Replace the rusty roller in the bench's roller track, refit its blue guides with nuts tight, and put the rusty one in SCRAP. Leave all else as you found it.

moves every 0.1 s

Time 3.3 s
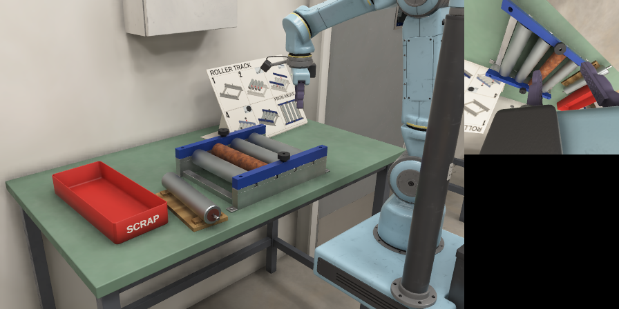C522 R546585556500600500488500401056e603509501

R483542482500534500500
R487550487500524500500
R494547493500513501500
R498536497500506501500
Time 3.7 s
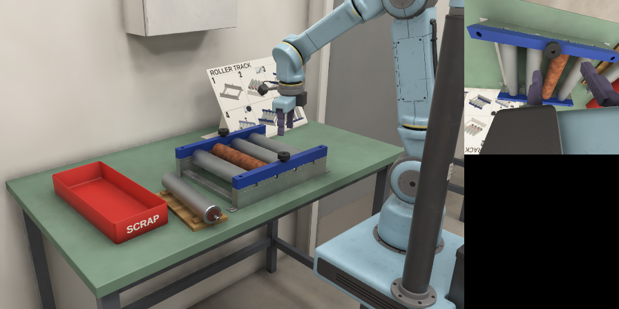C522 R541604550500600500453500412056e596511505

R499524499
R500511500
hold
hold
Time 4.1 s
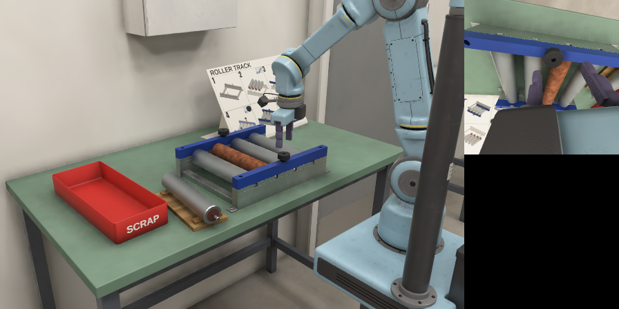C522 R540610550500600500451500413056e593511507

R500500500
R500501500500500500490
R499506500
R498512500
R498519500
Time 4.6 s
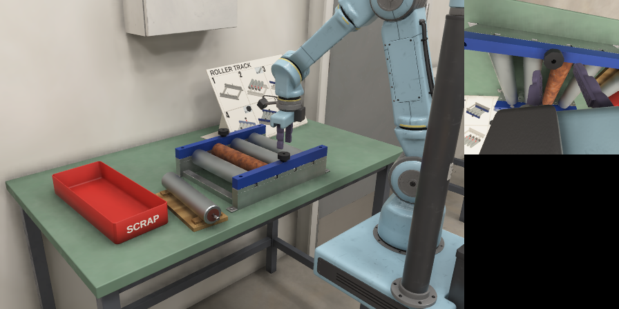C522 R540612550500600500451500413046e591512508

R499524499
R499522498
R499516498
R499508498
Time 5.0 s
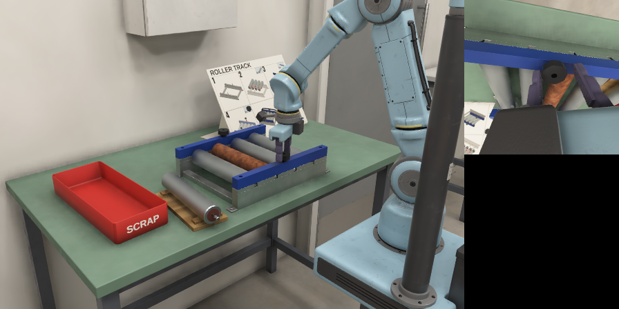C522 R539621549500600500451500413046e586514511

hold
hold
R500501499500500500460
R499501499500500500460
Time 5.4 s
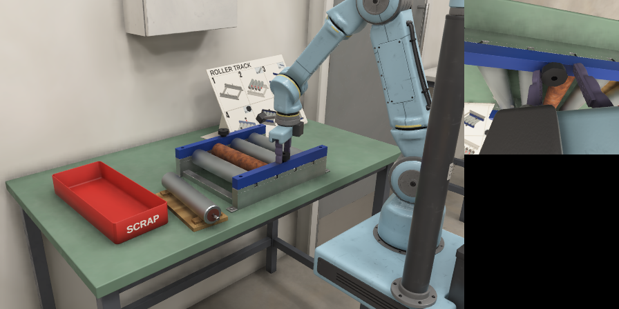C522 R539622549500600500451500413046e585514511

R499500499500499500460
R499500499500499500462
hold
hold
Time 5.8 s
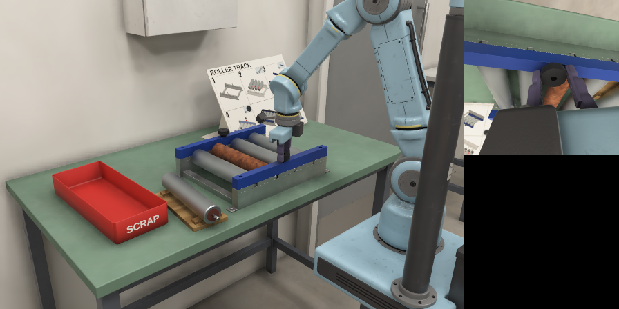C522 R539622549500600500451500413034e585514511

R498500500500490500500
R495500501500469500500
R493500501500452500500
R491500500500446499500
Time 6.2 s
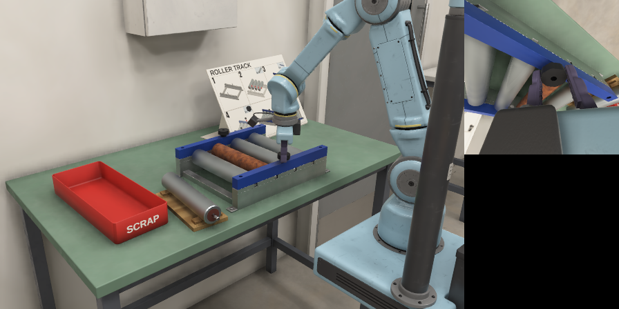C522 R537622550500600500499500400034e585514513

R491500498500444499500
R492500497499443499500
R492500495499443499500
R494500494499444499500
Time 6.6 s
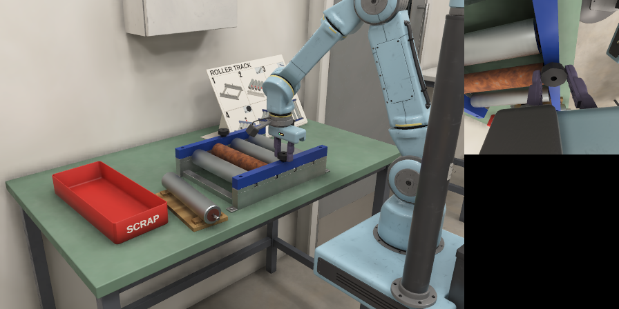C522 R534622548500600500575500434034e585515515

R495500493499444499500
R497500492499443499500
R498500492500442499500
R500500492500444499500
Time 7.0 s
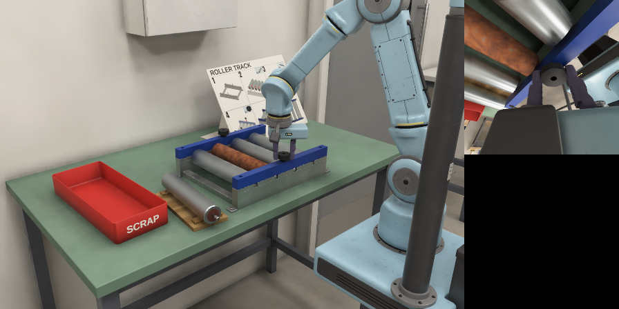C522 R533622544499600500599501513034e586515517

R501500493500445499500
R503500494500446499500
R504500494500446499500
R505500495500445499500
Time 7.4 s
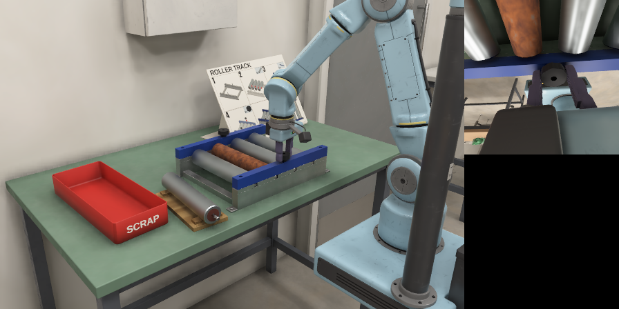C522 R534622542499600499567501575034e589514517

R506500497501447499500
R506500498501447499500
R507500500501447499500e508500506
R507501501500448499500
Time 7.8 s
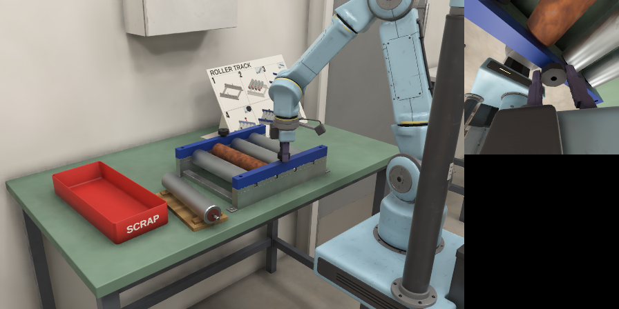C522 R538622541500600499484500599034e593514519

R506501503500447499500
R506501504500447499500
R505501505500447499500
R504501506500448499500
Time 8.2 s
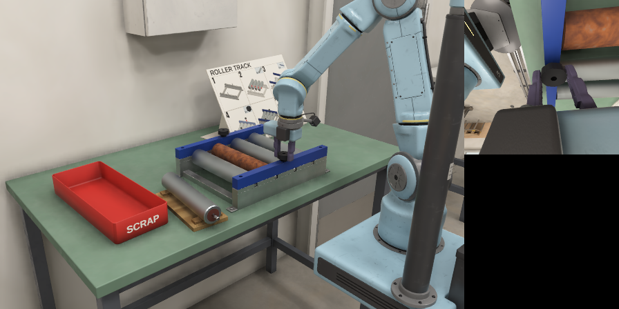C522 R541622543499600500419499559034e596514521

R503501507500447498500
R501501507499446498500e508505519
R500501507499449498500e508507522
R499501505499467498500
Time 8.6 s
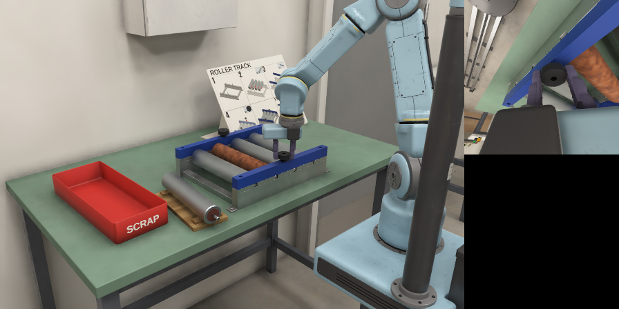C522 R542622546499600500401499488034e600515527

R499501502500487499500
hold
hold
R501501499500505499510
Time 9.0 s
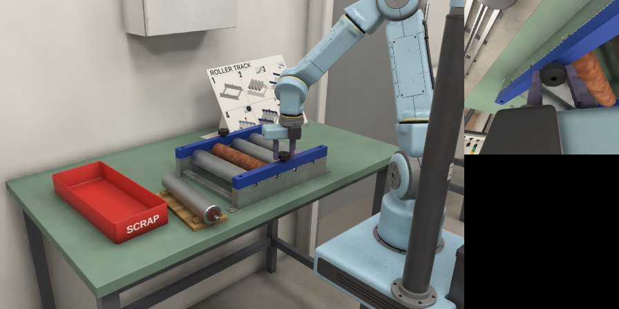C522 R542622546499600500401499483034e600516529

R502501498500513499500
R502501495500530499500
R501500492501546500500
R498500491501553501500
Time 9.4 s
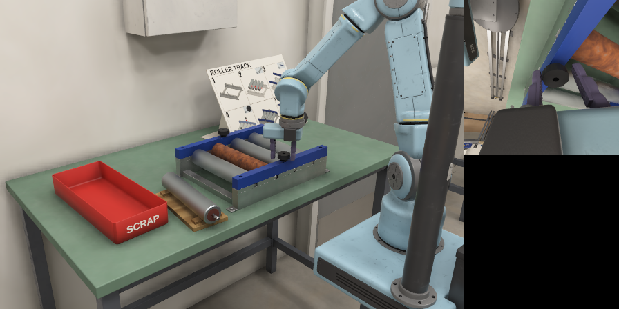C522 R542622543500600500406500534044e598514525

R496499492501553501500
R494500493500552501500
R493500494500550501500
R492500496501550500500
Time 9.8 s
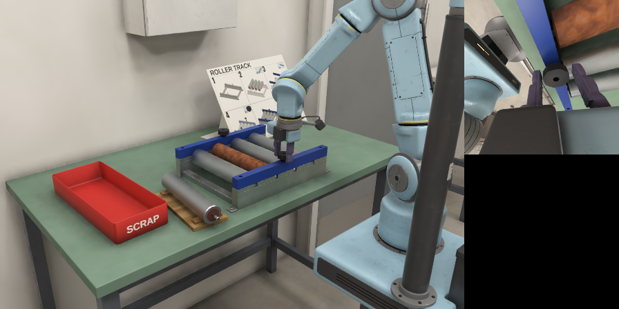C522 R539622541500600500457500590044e595513520

R491499497501550500500
R491500499500550501500
R491500501500551501500
R491500502500551500500
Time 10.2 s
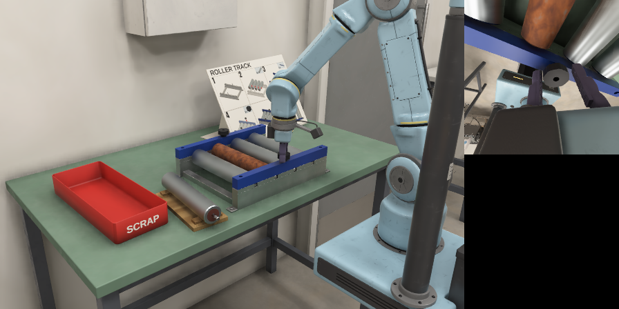C522 R535622540500600500531500595044e591514518

R492500504500553500500
R493500506501554501500
R494500507501555501500
R495500508500555501500
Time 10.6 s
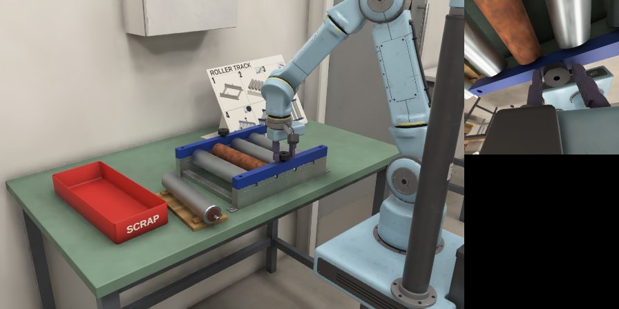C522 R533622543500600500591500542044e587514517

R497500510500555500500
R499499510500556500500
R501499509500558501500
R503500510500557501500
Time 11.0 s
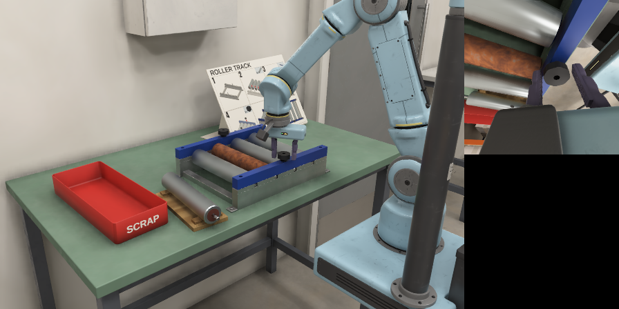C522 R532622547500600500592500460044e585515516

R505500509500557501500
R507500507500558500500
R509500505500557500500
R509500504501556500500
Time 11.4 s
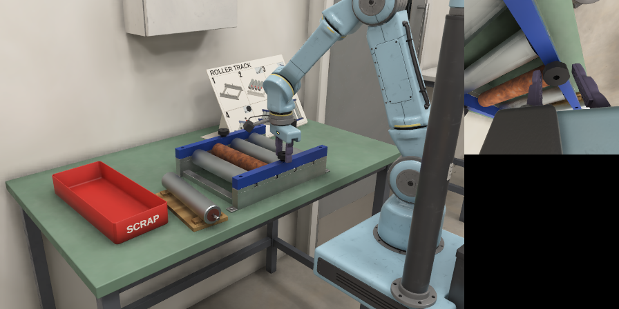C522 R536622550500600500530500404044e584515514

R510500501501554501500
R509500497500552501500
R507500497500542500500
R503500498500522500500
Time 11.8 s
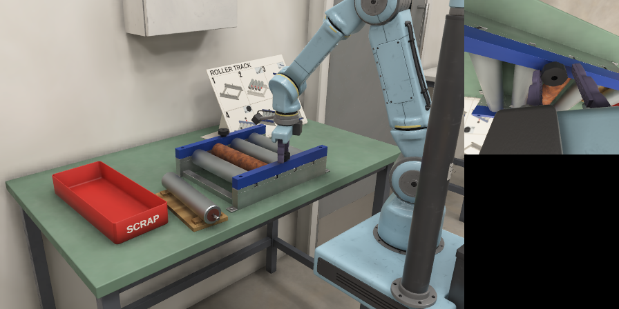C522 R539622549500600500463500407044e584514511

R501500499500506500500
hold
hold
R499500500500495500460
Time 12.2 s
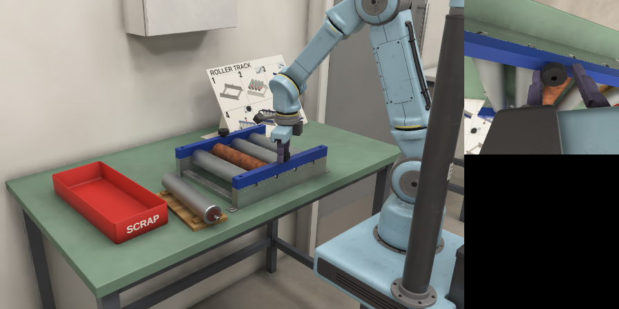C522 R539622549500600500462500407044e584514511

R498500500500487500460
R495500500500470500460
R492500500500454500490
R491500499500446500490
